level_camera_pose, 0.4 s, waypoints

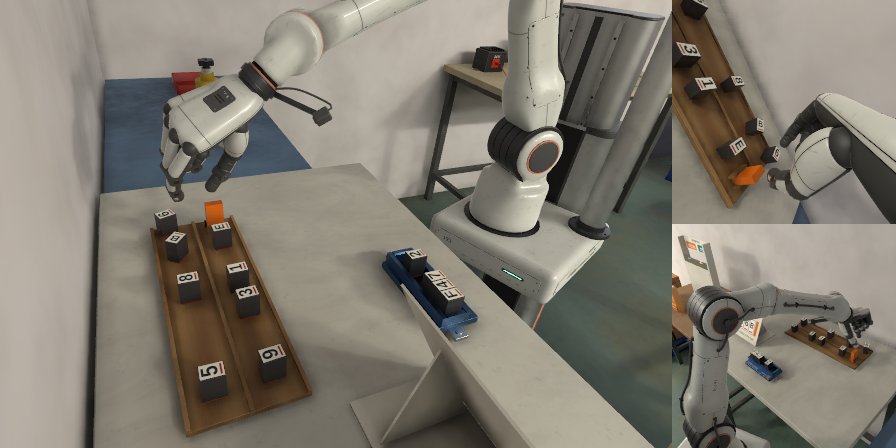R -210 371 658, -33 92 19, -67 -9 -73, 24, tips 21 34 176, 22 98 178, 9 62 105, -14 57 94, -30 56 84. Base. Camera 1316, 4 54 84, 100 -7 0
R447593414467592519433491427024t500500500i500500500m500500500r500500500l500500500 B500500500

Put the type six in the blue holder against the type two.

R436596415463590525429490431024
